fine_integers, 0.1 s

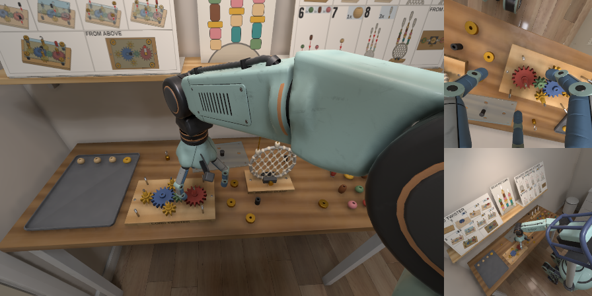R 435 248 107, 1 0 -100, 19 98 0, 108, tips 0 -64 147, 52 30 147, -53 30 147. Base. Head -3 42. Camera 105 206 518, 74 -4 -67, -5 -100 0
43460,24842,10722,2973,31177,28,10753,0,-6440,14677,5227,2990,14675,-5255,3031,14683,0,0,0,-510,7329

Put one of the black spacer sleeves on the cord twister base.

43314,23938,10422,2427,31221,-106,8959,0,-5740,14677,4227,2390,14675,-4255,2431,14683,3,19,0,-512,7330
